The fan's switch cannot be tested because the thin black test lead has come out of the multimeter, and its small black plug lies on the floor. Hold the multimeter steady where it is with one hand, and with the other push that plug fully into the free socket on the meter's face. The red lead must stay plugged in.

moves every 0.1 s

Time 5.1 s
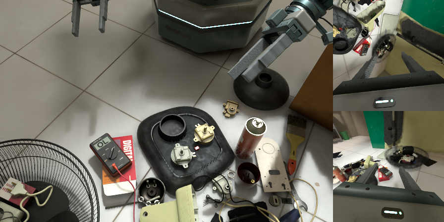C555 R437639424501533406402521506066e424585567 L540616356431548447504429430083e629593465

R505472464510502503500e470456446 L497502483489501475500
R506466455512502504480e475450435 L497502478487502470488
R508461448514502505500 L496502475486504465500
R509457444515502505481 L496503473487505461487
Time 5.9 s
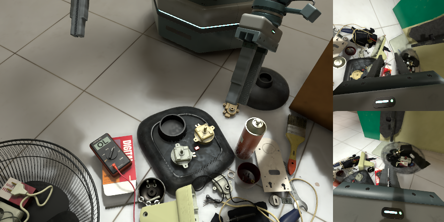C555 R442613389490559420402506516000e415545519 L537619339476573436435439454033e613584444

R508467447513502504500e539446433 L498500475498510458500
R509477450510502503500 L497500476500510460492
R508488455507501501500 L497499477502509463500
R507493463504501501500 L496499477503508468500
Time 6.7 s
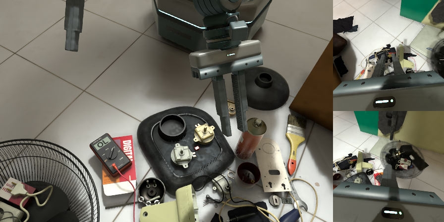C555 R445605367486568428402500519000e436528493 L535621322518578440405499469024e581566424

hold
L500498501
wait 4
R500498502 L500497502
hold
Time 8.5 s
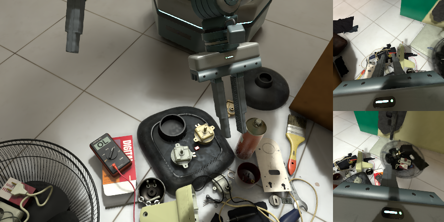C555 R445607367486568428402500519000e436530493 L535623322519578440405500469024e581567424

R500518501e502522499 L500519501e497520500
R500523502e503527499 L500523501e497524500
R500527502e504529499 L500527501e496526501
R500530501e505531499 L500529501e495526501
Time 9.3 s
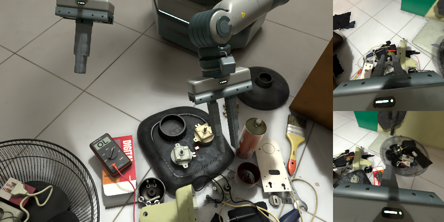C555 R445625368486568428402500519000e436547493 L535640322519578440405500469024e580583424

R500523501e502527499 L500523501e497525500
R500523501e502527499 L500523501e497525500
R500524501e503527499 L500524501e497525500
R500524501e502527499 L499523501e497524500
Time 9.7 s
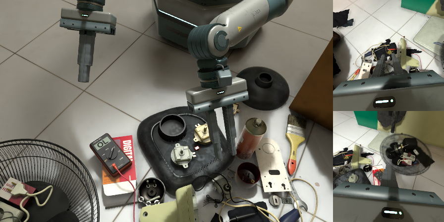C555 R445633367486568428402500519000e436556493 L535649322519578440405500469024e580592424

R500524501e502527499 L499523501e497524499
R501525501e502528499 L500524500e497525500
R501524501e502528499 L500524500e497526500
R500524501e502528499 L501524500e498526500
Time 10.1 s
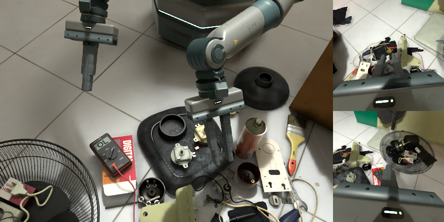C555 R445642367486568428402500519000e436565493 L534658322519578440405500469024e580600424

R500525501e502528499 L500525501e498526500
R500525501e502528499 L500525501e498526500
R500525501e502528499 L500525501e498526500
R500524501e502528499 L500524501e498526500
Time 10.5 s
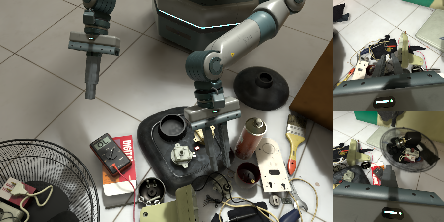C555 R445651367486568428402500519000e436574493 L534667322519578440405500469024e580609424

R500525501e502528499 L500524500e497526500
R500525501e502528499 L500524500e497526500
R500527501e503529499 L500526500e497527500
R500525501e502529499 L500525501e498527500
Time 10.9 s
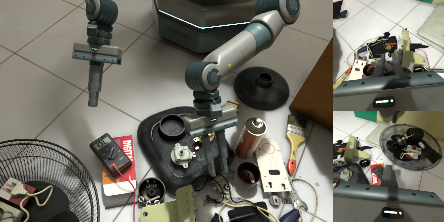C555 R445660368486568428402500519000e436583493 L534676322519578440405500469024e580618424

R500525501e502529499 L500525501e498527500
R500526501e502529499 L500525501e498527500
R500526501e502529499 L500526500e498527500
R500526501e502529499 L500526500e498527500
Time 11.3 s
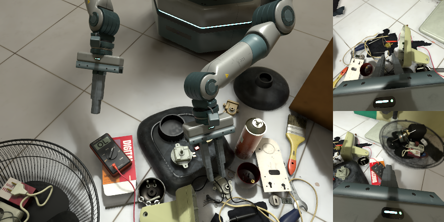C555 R445668368486568428402500519000e436592493 L534684322519578440405500469024e580627424

R501526501e502530499 L500526500e498527500
R500525501e502529499 L500525501e498527500
R500525501e502529499 L500525501e498527501
R500525501e502528499 L500524501e498526501
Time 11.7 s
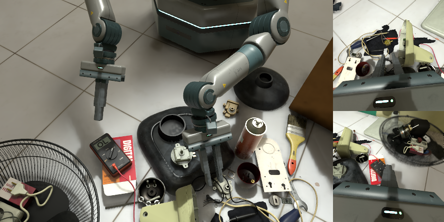C555 R445678368486568428402500519000e436601493 L534693322519578440405500469024e580637424

R500524501e502527499 L500523500e498526500
R500525501e502528499 L500524500e498526500
R500524500e502528499 L500524500e498526500
R500524500e502528499 L500524501e499526500
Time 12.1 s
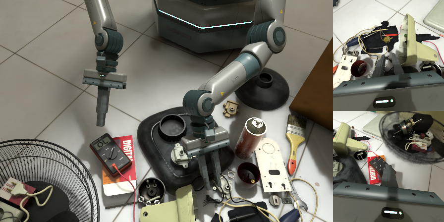C555 R445688368486568428402500519000e436610493 L534703322519578440405500469024e580645424

R500522500e501526499 L500522501e499526500
R501519501e500524499 L500518500e500525499
R500514501e500519500 L500514500e499519499
R500509501e501514500 L500509500e499513500
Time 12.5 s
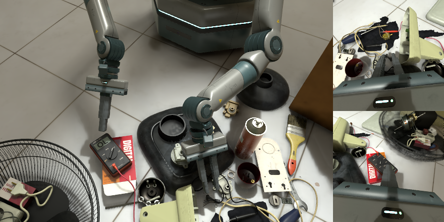C555 R445695368486568428402500519000e436618493 L534710322519578440405500469024e580654424

Le498506500
hold
hold
hold
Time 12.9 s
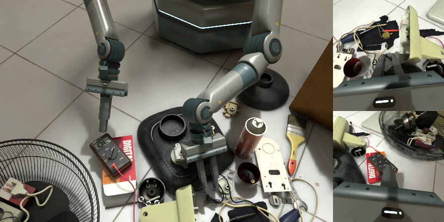C555 R445696368486568428402500519000e435619493 L534711322519578440405500469024e580655424

R499509501 L500506499500497500500
R498517502 L500514497500494500500
R497525503 L499521495500492500500
R497524503 L500523494500491500500
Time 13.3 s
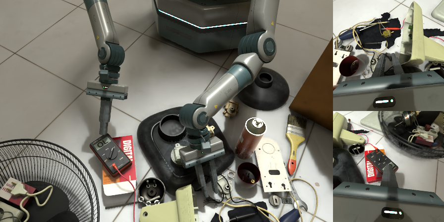C555 R444702368486568428402500519000e437622494 L534717321523578442407500463024e575654424

R499521502 L499522495499493500500
R500516501 L500520497
L500516499499498500500
R500504500 L500512500
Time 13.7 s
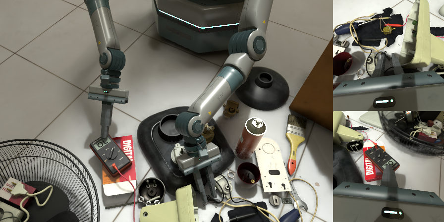C555 R444707368486568428402500519000e439626494 L534724320526578443409500458024e567653425

L500507501
R500503501 L500503501500500500476
R500504502
L500500500
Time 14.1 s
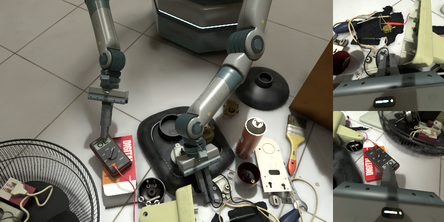C555 R444707368486567427402500519000e439627493 L534725320526578443409500458009e565652425

R500505502
hold
hold
hold
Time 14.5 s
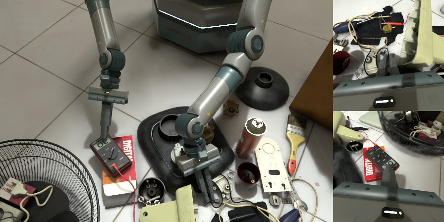C555 R444707368486567427402500519000e439627494 L534725320526578443409500458009e565652425

hold
hold
L499487502
L498473504
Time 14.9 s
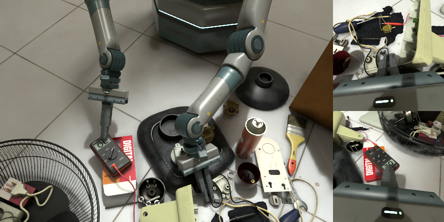C555 R444707368486567427402500519000e439627494 L534724320526578443409500458009e565652425

L497456506
L494448508500501500500
L483448510500505500500
L471454513500510500500e508495494
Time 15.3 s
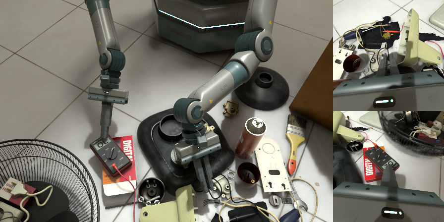C555 R444707368486567427402500519000e439627494 L530707323524578442408499461009e572653424

L458467515500515499500
L448478517500519499500
L442486518500522500500
L439489520500523500500
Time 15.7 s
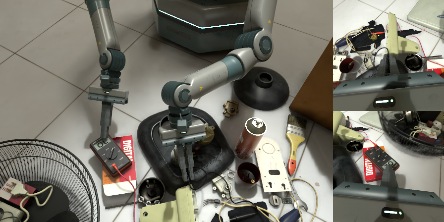C555 R444707368486567427402500519000e439627494 L513700328511578438402500482009e572652423

L438489520500524500500
L438489520500523500500
L438489520500523500500
L437490521500523501500
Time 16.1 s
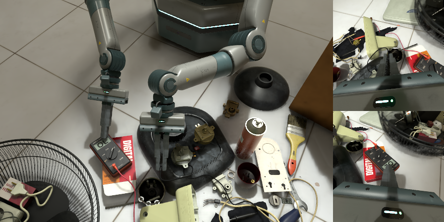C555 R444707368486567427402500519000e439627494 L492696335494578437400500509009e566652425

L439489521500523501500e483492500
L440490521500523501500e482490499
L445493519500521500500e479490501
L450499517501518500500
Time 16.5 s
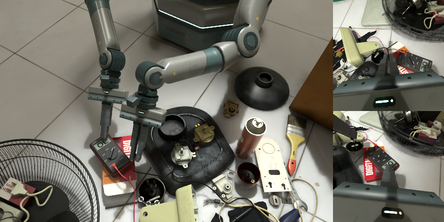C555 R444707368486567427402500519000e439627494 L472694342478578441406500534009e560650425

R501504502 L459508514500512500500
L469515511500507500500
L481518508
L491514504
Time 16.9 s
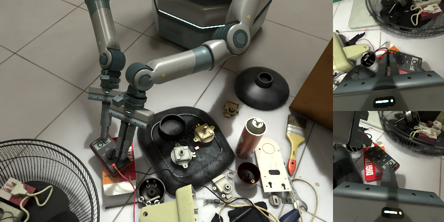C555 R444707368486567427402500519000e439627493 L462698345474578443409500542009e553649428

L498509501
L500505500
hold
L500500501
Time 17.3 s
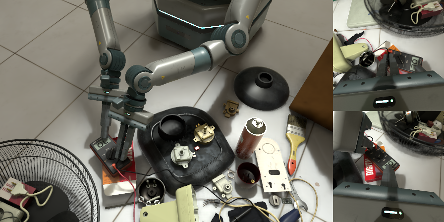C555 R444707368486567427402500519000e439627493 L462700346473578443409500542009e552649428

hold
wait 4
L501500499
hold
L501500499
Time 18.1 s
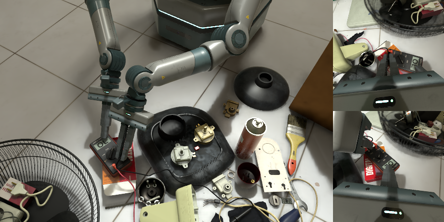C555 R444707368486567427402500519000e439627493 L462701345473578443409500542009e552650428

hold
hold
L500504498495500503500
L500508497492500505500
L500511498492500505500
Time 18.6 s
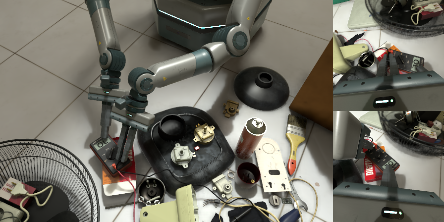C555 R444707368486567427402500519000e439627493 L462703345471574439409499542009e553652429

L500509498
L500508500
L500507500
L500507501
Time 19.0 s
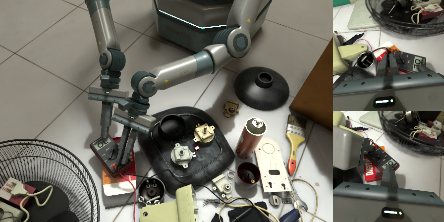C555 R444707368486567427402500519000e439627493 L462705344470571437409499542009e555655431

L500506500
L501507500
L501509500
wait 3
L501511501
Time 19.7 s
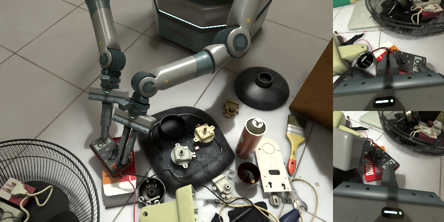C555 R444707368486567427402500519000e440627493 L462706344469571437409499542009e555655431

L502513502
L502515502
L503517503
hold
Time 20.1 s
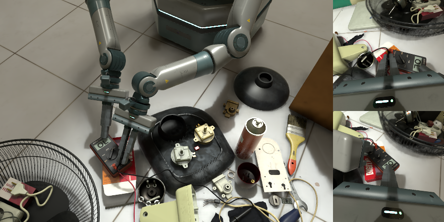C555 R444707368486567427402500519000e440627493 L462706344469570436410499543009e555656431

hold
L503520503
L503522503
L503525503
L503527504
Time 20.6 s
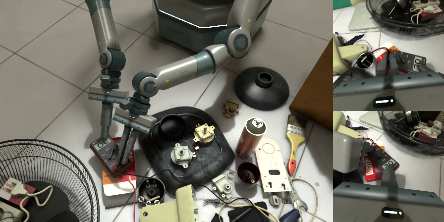C555 R444707368486567427402500519000e440627493 L462706344469569435410499543009e556656432

hold
L504527504
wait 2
L504529504
L504531504
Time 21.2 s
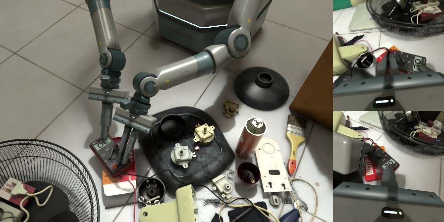C555 R444707368486567427402500519000e440627493 L462706345468568434410499543009e556657432

L505532505
L505533505
hold
L504530505
L504524504
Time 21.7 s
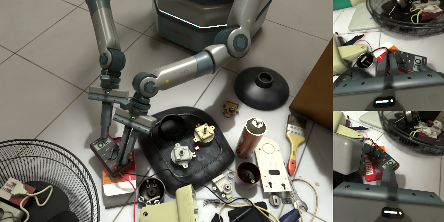C555 R444707368486567427402500519000e440627493 L462706344468569434410499543009e556657432

L503517503
L502510502
L501504501
L501499501
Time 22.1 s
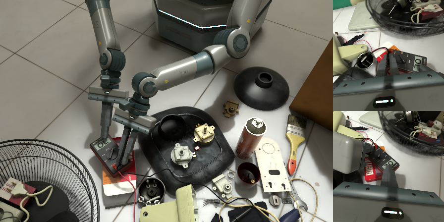C555 R444707368486567427402500519000e440627493 L462706344469570435410499543009e555657432

R500504502 L500496501
L500495501
L500495501
hold
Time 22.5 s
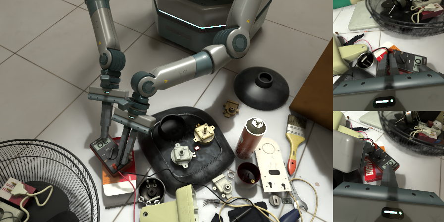C555 R444707368486567427402500519000e439627494 L462706344470571436409500542009e555656431

hold
L500496500
hold
hold
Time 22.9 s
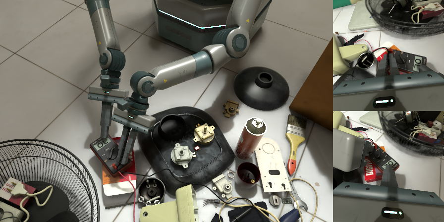C555 R444707368486567427402500519000e439627494 L462706344471571436409501542009e554655431

L500499500501500501510
L500500501
hold
R500504502 L501502502
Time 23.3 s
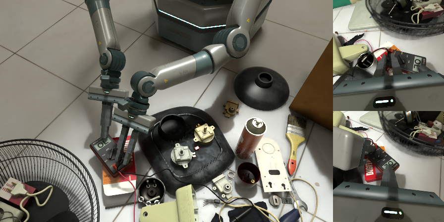C555 R444707368486567427402500519000e439627493 L462705344470571437409500542019e554655431

R500500502 L503492504e506499496
R500495503 L504482508501500500508
R501486506 L506470513
R502477510501500500514 L507462516500500500510
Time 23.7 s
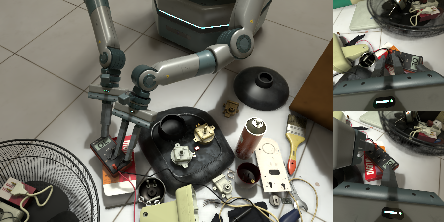C555 R444705369486568428402500519000e438626494 L463699347470572437409499543036e558655429

R503467514 L509458517
R503462518500500500531 L509459517500500500508
R504460520 L508462517
R503460520500500500514 L507467514
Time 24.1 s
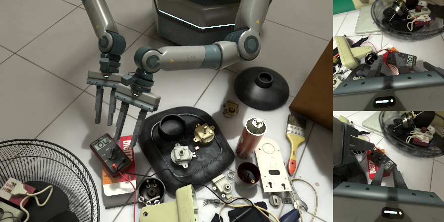C555 R445693375486568428402500519044e429618498 L466686353470572437410499543045e563655427

R504463519 L504478510
R503467517
R503478511
R501489506 L500498500
